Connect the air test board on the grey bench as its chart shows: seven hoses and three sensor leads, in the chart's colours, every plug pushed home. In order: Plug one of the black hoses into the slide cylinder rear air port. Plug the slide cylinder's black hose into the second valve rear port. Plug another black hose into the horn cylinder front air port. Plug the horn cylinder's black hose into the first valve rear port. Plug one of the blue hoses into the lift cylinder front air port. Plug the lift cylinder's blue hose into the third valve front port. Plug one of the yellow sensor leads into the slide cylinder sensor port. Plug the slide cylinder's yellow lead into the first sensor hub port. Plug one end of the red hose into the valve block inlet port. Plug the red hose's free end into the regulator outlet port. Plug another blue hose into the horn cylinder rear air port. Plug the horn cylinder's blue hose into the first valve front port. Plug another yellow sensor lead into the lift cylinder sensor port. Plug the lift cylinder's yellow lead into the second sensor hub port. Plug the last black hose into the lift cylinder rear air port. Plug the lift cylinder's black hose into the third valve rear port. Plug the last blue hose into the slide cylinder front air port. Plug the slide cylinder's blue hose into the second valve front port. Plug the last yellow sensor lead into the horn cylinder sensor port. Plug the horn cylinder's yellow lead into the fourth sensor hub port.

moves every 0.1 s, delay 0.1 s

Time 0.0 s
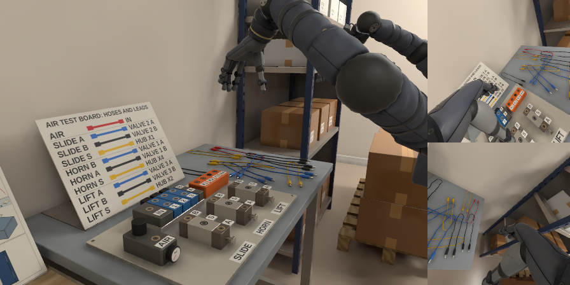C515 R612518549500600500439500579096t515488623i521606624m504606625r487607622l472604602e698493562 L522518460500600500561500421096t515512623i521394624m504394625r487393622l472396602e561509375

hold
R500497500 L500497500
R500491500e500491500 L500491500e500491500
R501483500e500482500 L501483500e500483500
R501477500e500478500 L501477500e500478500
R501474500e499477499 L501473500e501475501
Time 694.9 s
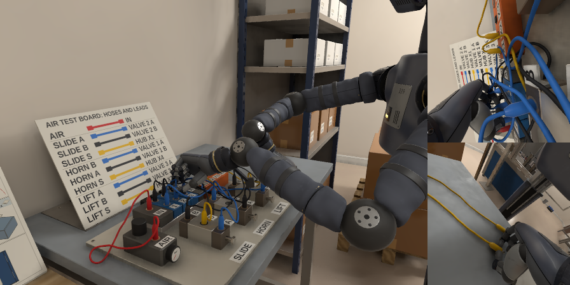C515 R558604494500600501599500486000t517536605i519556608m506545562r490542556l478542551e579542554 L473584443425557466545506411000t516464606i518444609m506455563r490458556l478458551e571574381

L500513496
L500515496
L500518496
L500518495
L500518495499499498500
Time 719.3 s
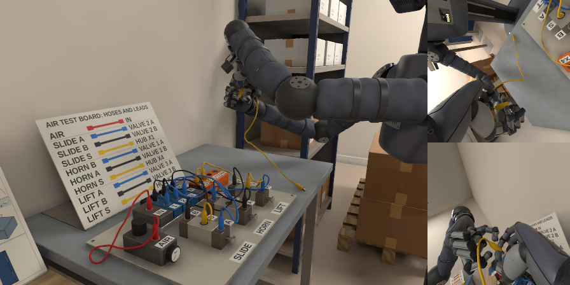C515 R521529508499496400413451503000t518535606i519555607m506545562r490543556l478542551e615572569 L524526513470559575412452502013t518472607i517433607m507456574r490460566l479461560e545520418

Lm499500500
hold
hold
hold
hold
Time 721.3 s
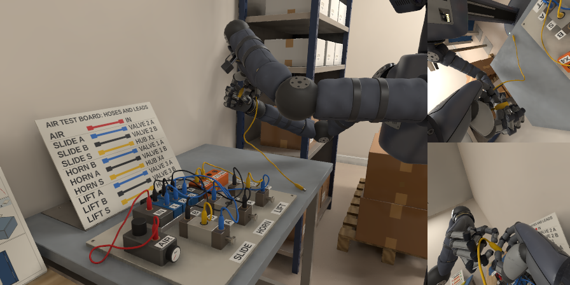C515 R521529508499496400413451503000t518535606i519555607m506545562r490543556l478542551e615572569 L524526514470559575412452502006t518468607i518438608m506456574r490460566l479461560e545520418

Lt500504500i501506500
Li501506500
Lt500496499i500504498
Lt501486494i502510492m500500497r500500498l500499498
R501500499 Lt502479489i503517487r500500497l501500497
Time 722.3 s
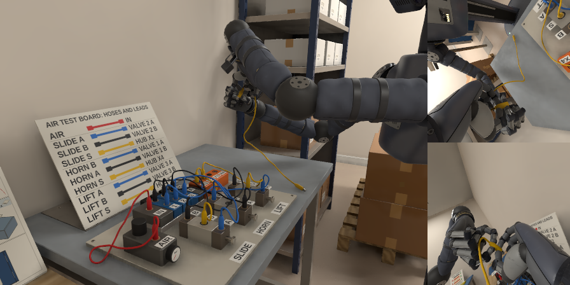C515 R521529508499496400413451503000t517535606i519555608m506545562r490543556l478542551e615572569 L524526513470559575412452502000t517465606i519444608m506456570r490460562l479460555e545520418

Rt501497501i500503500 Lm500500497l500500498
Rt501495501i500503499 Lt501488494i502514492m500500497r500499497l500499498
Rt500495501i499508499m500499505r500498504l500499501
Rt500498499i499508499m500498507r500499503l501498505 Lt502487493i501515491m500500497r500499498l500499499
Ri499505500m500498508r500498507l500499504 Lt503486493l500499499
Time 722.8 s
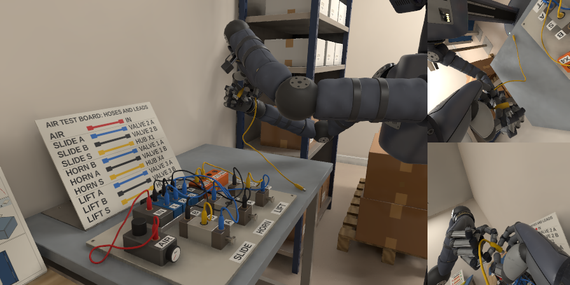C515 R521529508499496400413451503009t518529607i518561607m506545563r490543556l478541551e615572569 L524526514470559575412452502000t517465606i519445609m506456565r490459558l479460552e545520418

Ri500501500m500500506r500500504l500499503 Li503516490m500499498r499499499
R500500502t500497500i500501500m500501505r500500504l500500502 Lt503485492r499499499l500499499
R501501511r500500502 Li503516489
R503502521m500500502r500500502l501500502 Lt503484491i504517489r500499499
R506504524r500500502
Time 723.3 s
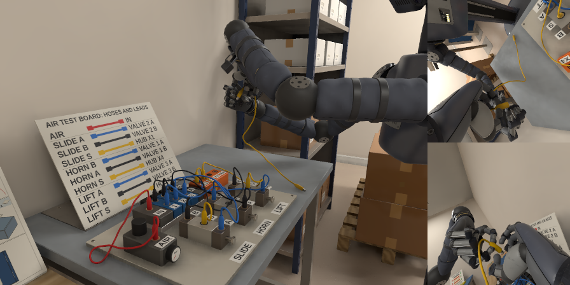C515 R521529510499496400413451503014t518527606i518567607m506544573r490541563l478540557e615572570 L524526513470559575412452502000t517465606i519445609m506455563r490458556l478458551e545520419

R508505521r500500502l500500502e509505500 Lt503483491i504517488r500499499
R505503511r500499501 Lt503483490i504518488
Rr500499501 Lt503482490i504518487
R500500499
Rl501499501 Lt503481489i504519486
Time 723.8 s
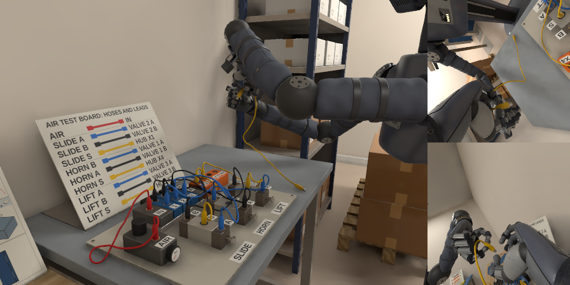C515 R524531519499496400413451503015t518526606i517567607m506543574r490541566l478540559e619574571 L524526514470559575412452502000t517465606i519445609m506455563r490457556l478458551e545520419

hold
hold
hold
hold
hold
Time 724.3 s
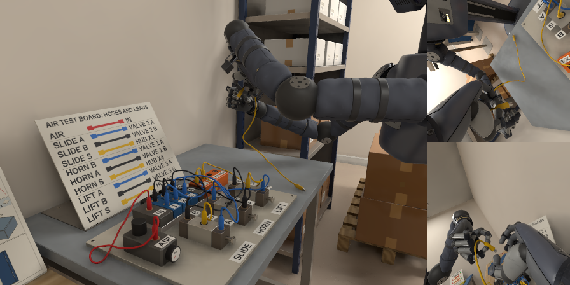C515 R524531519499496400413451503015t518526606i517567607m506543574r490540566l479539560e619574571 L524526514470559575412452502000t517465606i519445609m506455563r490457556l478458551e545520418

Lt503480488i504520485
hold
Lt503479487i504521484
Li505521484
hold
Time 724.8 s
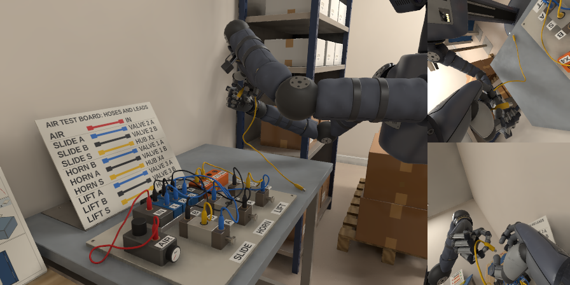C515 R524531519499496400413451503015t518526606i517567607m506543574r490540566l479539560e619574571 L524526514470559575412452502000t517465606i519445609m506455563r490457556l478458551e545520418

hold
hold
hold
hold
hold
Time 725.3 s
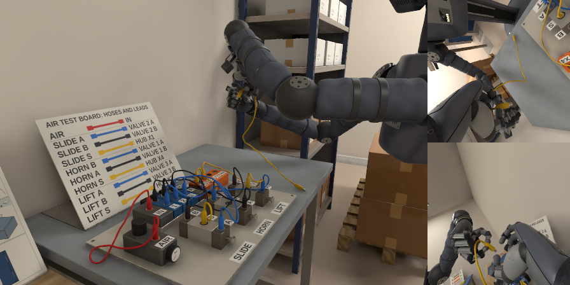C515 R524531519499496400413451503015t518526606i517567607m506543574r490540566l479539560e619574571 L524526514470559575412452502000t516465606i519445609m506455563r490457556l478458551e545520419

hold
hold
hold
R503502515 L498498494501496500500
R505504528501500500500 L496497489502492499500
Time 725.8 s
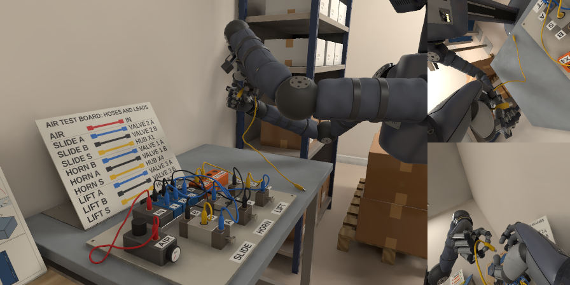C515 R524531519499496400413451503015t518526606i517567607m506543574r490540566l479539560e619574571 L524526514470559575412452502000t516465606i519445609m506455563r490457556l478458551e545520419

R504504525506499501500 L495497484503489498500
R501503516513498502500 L495498482504487498500
R499501509516497503500 L494499480505486498500
R497499505517497503500 L494499480505486498500
R497498504518498502500 L495497484504488498500e501504478
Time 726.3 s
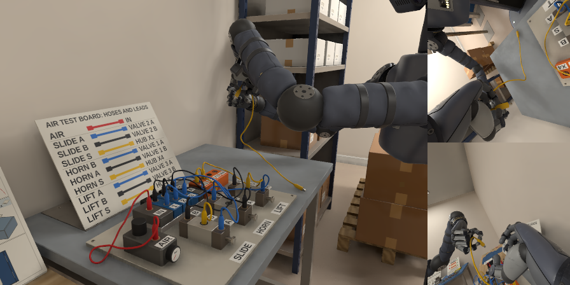C515 R525533530502512401414449492015t518526606i517567607m506543574r490540566l479539560e619568576 L521525505456555570413455480000t516465606i519445609m506455563r490457556l478458551e545524407

R498498504518498502500 L496496489502492498500e501498484
R498498506518498503500 L498497494501496499500e500498493
R498498505518498503500e491476510
R497499504518498502500
R497499504518498502500
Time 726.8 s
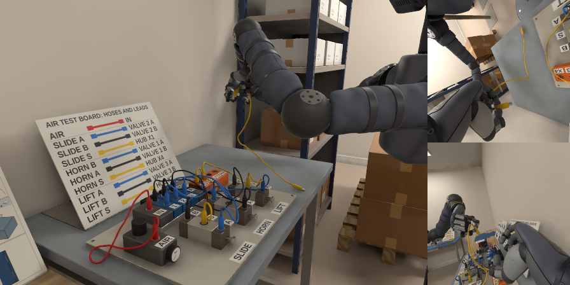C515 R524534532505545411417452472015t518526606i517567607m506543574r490540566l479539560e614555582 L518523500448554566415459467000t516465606i519445609m506455563r490457556l478458551e545525400

R497499503518498503500
R497499501518498503500
R499501499518498502500
R501503497518497502500
R506508492517497503500
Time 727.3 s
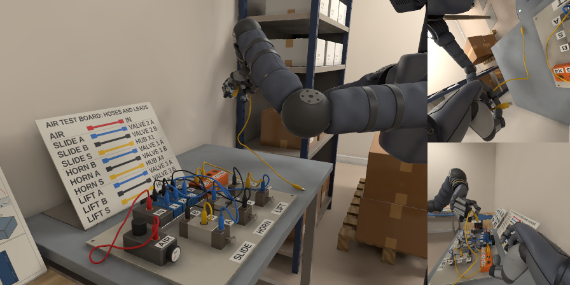C515 R522535534505572431421461453015t518526606i517567607m506543574r490540566l479539560e609545584 L518523500448554566415459467000t516465606i519445609m506455563r490457556l478458551e545525400

R512513486517498503500
R521520480517498502500
R528525475516498502500
R531528472513498502500
R532529470511498502500
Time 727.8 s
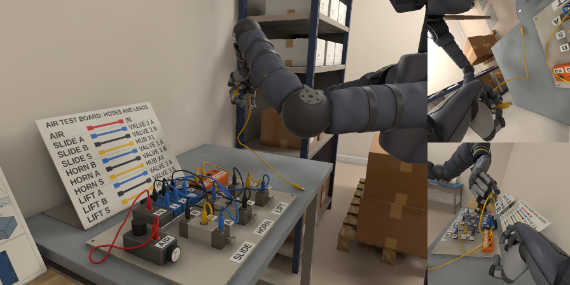C515 R531545527504591459424476439015t518526606i517567607m506543574r490540566l479539560e612542587 L518523500448554566415459467000t516465606i519445609m506455563r490457556l478458551e545525400

R533530469510499501500e516502507
R533530469509499501500
R532530468509498501500
R532530468509498501500
R531530467509499501500 L500500500
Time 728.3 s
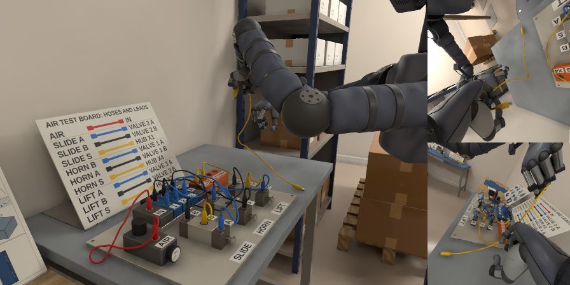C515 R549562510503597477427487433015t518526606i517567607m506543574r490540566l479539560e619545589 L518523500448554566415459467000t516465606i519445609m506455563r490457556l478458551e545525400

R531531467509499501500
R531531467509499501500
R530531468509499501500
R525533472507499501500
R518536479505499501500
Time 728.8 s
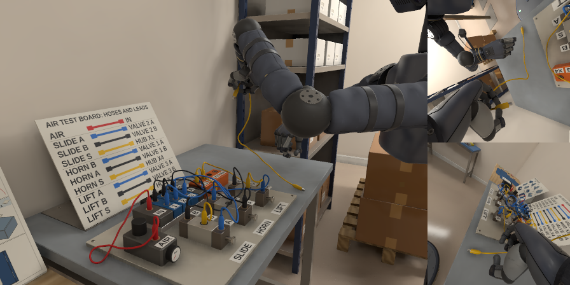C515 R566579493501600495428497430015t518526606i517567607m506543574r490540566l479539560e614554583 L518523500448554566415459467000t516465606i519445609m506455563r490457556l478458551e545525400

R510535489503499501500
R503530496
R500517500
R500505500
hold
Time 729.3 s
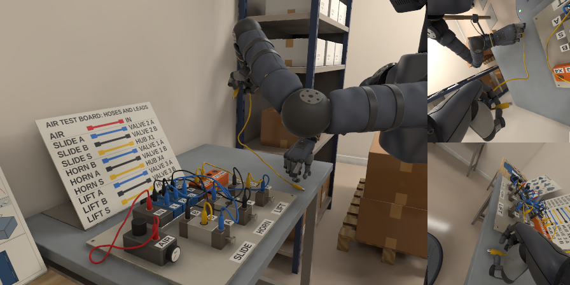C515 R571595487500600500429500429015t518526606i517567607m506543574r490540566l479539560e616563578 L518523500448554566415459467000t516465606i519445609m506455563r490457556l478458551e545525400

hold
hold
hold
R499501500500496500500
R498502500500491500500
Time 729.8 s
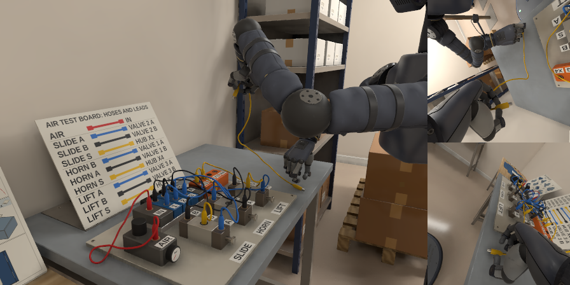C515 R571595487500600500430500429015t518526606i517567607m506543574r490540566l479539560e616563578 L518523500448554566415459467000t516465606i519445609m506455563r490457556l478458551e545525400

R498503500500487500500
R498504499500486500500
R498507500500488500500
R499511500500491500500
R500515500500495500500
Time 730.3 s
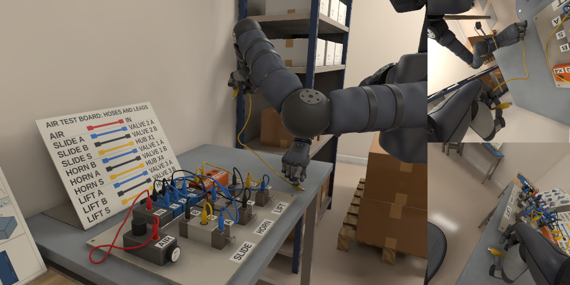C515 R569598487500600500447500415015t518526606i517567607m506543574r490540566l479539560e615560579 L518523500448554566415459467000t516465606i519445609m506455563r490457556l478458551e545525400

R501516499
R501510499
R500503500
hold
Rt500504500i500496500
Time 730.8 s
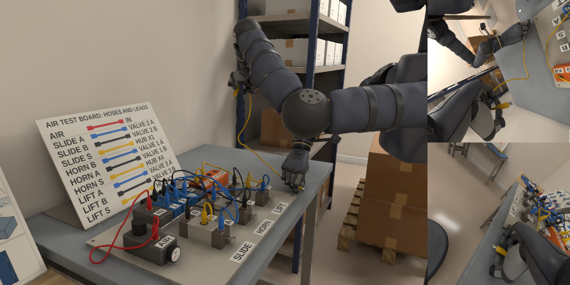C515 R569604487500600500450500413015t518526606i517567607m506543574r490540566l479539560e616562579 L518523500448554566415459467000t516465606i519445609m506455563r490457556l478458551e545525400

R500500500t500505500
Ri500496500
Rt500503500i501495500
hold
Rt500502500i501495500
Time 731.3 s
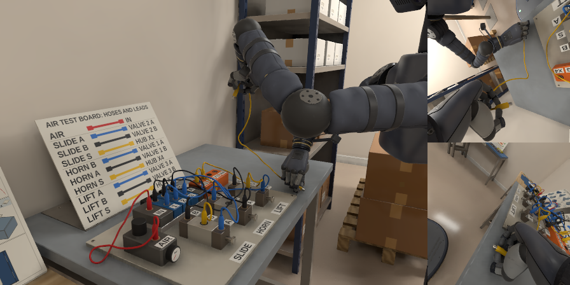C515 R569604487500600500450500414006t518531606i518562607m506543574r490540566l479539560e616562579 L518523500448554566415459467000t516465606i519445609m506455563r490457556l478458551e545525400

Rt500502500i500495500
Rt500503500
Rt500501500i499500500
Rt501506496i501494496m500500499r500500499l500500499
Rt502514491i503487491m500500497r500500497l500500497
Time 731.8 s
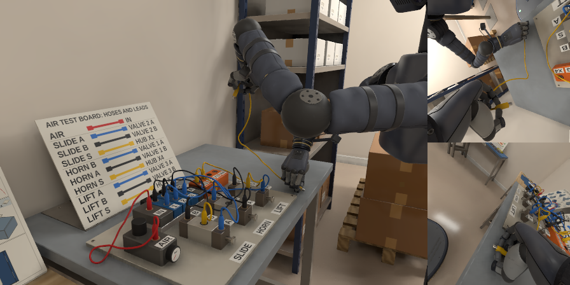C515 R569604487500600500450500414003t517533607i518558608m506543574r490540566l479539560e616562579 L518523500448554566415459467000t516465606i519445609m506455563r490457556l478458551e545525400

Rt502519488i504481487l501500497
R500498500t502517490i504483489m500500497r500500497 L500500498500499500500
R500485500499499501500t502518491i504482489m500500497r500500497l501501497 L499500491502494499500
R500471500498498502500m500500497 L498501483503490498500
R501462500498498502500m500500497r500500497 L496501475504486498500
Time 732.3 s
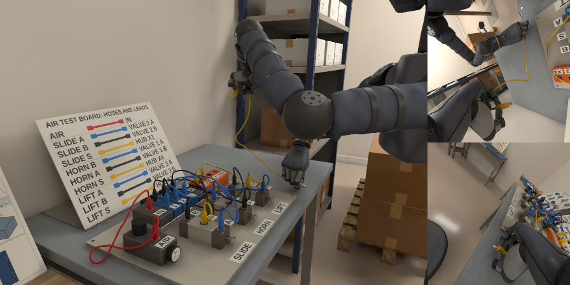C515 R569599487499600499451498413000t517536605i519556607m507544570r490540562l479539555e616561579 L518524497444553564417460461000t516465606i519445609m506455563r490457556l478458551e545526398

R501458500498497502500m500500497r500500497l500500498 L496501472506484497500
R501457500497497502500 L496503471506483496500
R500457501497497503500i504481487m500500497r500501497l500500498 L495504471505483496500
R497458502496497503500 L495506472505483497500
R492458503495496504500 L496508472506483497500
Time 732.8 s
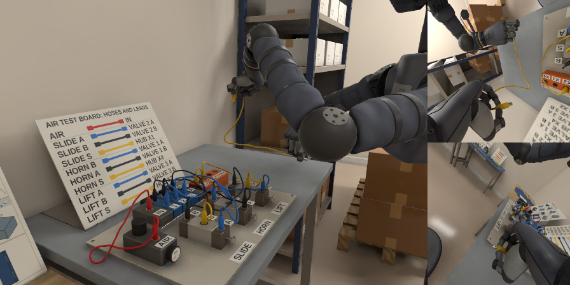C515 R569576487494600494456491411000t517536605i519556607m507544565r490540558l479540553e612552583 L514525481430552549431470434000t516465606i519445609m506455563r490457556l478458551e549531381

R481462507493494506500m500501498r499501499l500501499 L496511472506483497500
R470467510491492508500 L495513471505483497500
R463475513489491509500 L494516472505483497500
R460482515489491509500r500501499l500501499 L494518472505483497500
R463487514489491510500 L495520472505484496500
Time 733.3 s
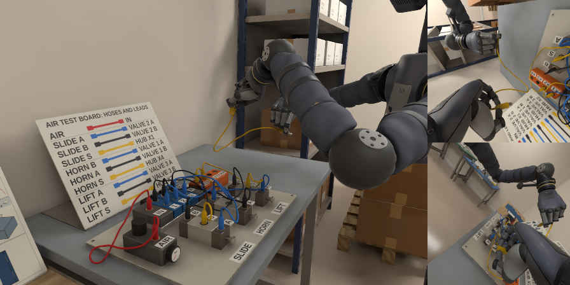C515 R554558491482595476471472409000t517536605i519556607m507545563r490542557l478541551e612546585 L511532464420552530456482412000t516465606i519445609m506455563r490457556l478458551e558537366

R468488511488490511500 L495521472506484496500
R475490509488490511500 L495522472506483497500
R482493508489490511500 L495522472505482497500
R490496506489490510500 L494523472505483497500
R496498504489490510500e504516493 L494526473505484497500
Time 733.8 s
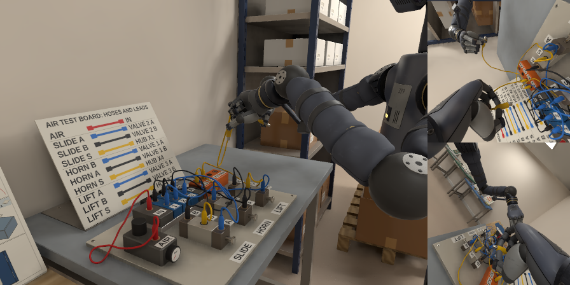C515 R540552496471583452496448414000t517536605i519556607m507545563r490542556l478542551e612553582 L508544448417555509486494401000t516465606i519445609m506455563r490457556l478458551e569543353

R501499502489491511500e506517493 L496532477504486498500
R504500501489491511500 L497536482503489498500
R506502501489490510500 L498537489502493499500
R507502501489490510500 L498536494501496499500
R506502501489490510500 L499535497
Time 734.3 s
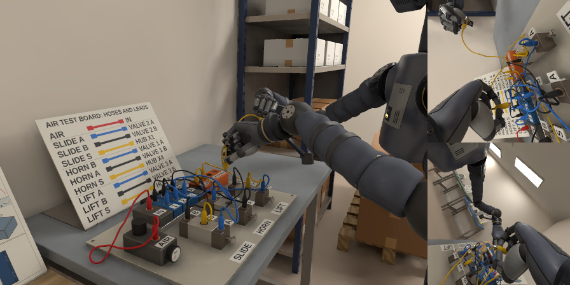C515 R541551496467563430523433429000t517536605i519556607m507545563r490542556l478542551e614563577 L506563438419558495506501400000t516465606i519445609m506455563r490457556l478458551e579550347

R506501500489490510500 L500533499
R506501499489490510500 L501530500
R506501499489490510500 L501526500
R506501500489490510500 L500516500
R506502500489490510500
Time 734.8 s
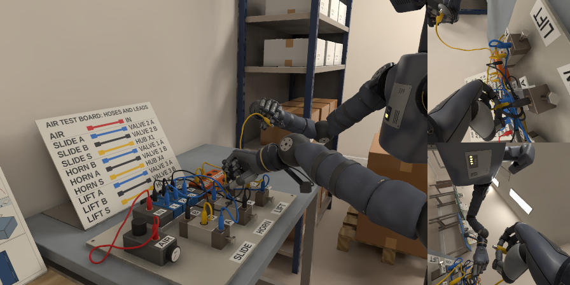C515 R545550496472540413548427451000t517536605i519556607m507545563r490542556l478542551e614573569 L506580437419559495507501400000t516465606i519445609m506455563r490457556l478458551e584557347

R506502500489490510500t504517491i504481486r500501500e492508486
R506502499489490510500e491506486
R505501499489490510500
R505501499489490510500
R504501499490491508500
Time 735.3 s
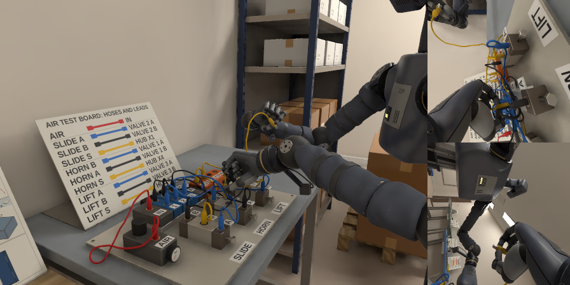C515 R548550495484515402569431478000t518536605i519556607m507545563r490543556l478542551e610577560 L506580437419559495507501400000t516465606i519445609m506455563r490457556l478458551e584557347

R503500499493493506500
R502500500496496504500
R501500500
hold
hold
hold
